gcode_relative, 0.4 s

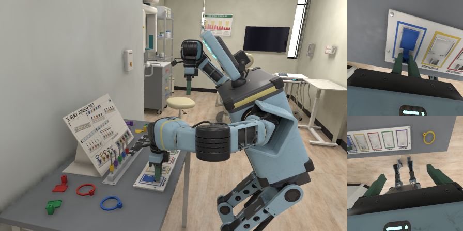R 354 -93 325, 0 0 -100, 0 -100 0, 110. L 465 266 36, 0 0 -100, -15 -99 0, 15. Base. Camera 360 1102 605, 5 -94 -33, -100 -7 3

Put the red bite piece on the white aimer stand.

T2 G91 G1 X0.1 Y-0.1 Z-0.8 A0.0 B0.0 C0.0 S32.0
